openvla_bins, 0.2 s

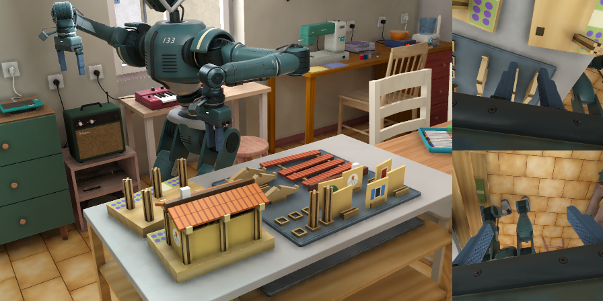R -566 -298 1743, 4 92 38, -76 -22 62, 110. L -33 -17 1406, 3 93 38, -62 -28 73, 31. Base. Camera 718, -4 -92 -38

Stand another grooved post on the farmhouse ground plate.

128 128 128 128 128 128 255 159 136 109 128 133 130 73 128 128 128
